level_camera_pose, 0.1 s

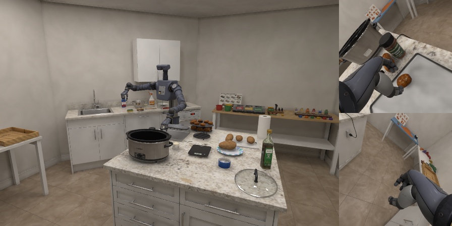R -593 427 2629, 0 100 1, -50 0 -87, 22, tips 15 21 124, 15 73 126, 7 43 74, -10 40 66, -21 39 59. L -53 639 1959, 0 100 0, 65 0 76, 50, tips 15 -14 124, 24 -79 125, 6 -80 126, -10 -40 66, -21 -40 59. Base. Camera 715, 0 22 97, 100 0 0
R352607907500600501450500413022t500500500i500500500m500500500r500500500l500500500 L487660740500600500565500576050t500500500i500500500m500500500r500500500l500500500 B500500500

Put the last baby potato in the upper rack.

Rl500500499 L487668740500600500562500578051t500499500l500500499
